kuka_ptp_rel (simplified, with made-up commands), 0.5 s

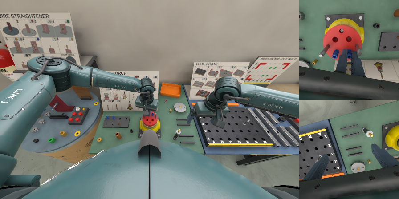R joints 69 65 -81 129 -103 88 -116, 342 -242 221, 1 0 -100, 1 100 0, 104. L joints 87 13 -112 91 -93 68 -117, 431 13 150, 0 0 -100, 26 96 0, 11. Torso joints 498. Base. Head 0 49. Camera 107 0 644, 66 0 -75, 0 -100 0

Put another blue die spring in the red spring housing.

L: PTP_REL {A1 0.07, A2 -0.01, A3 0.00, A4 0.03, A5 -0.03, A6 0.03, A7 0.07}
L: GRIP(25.7)
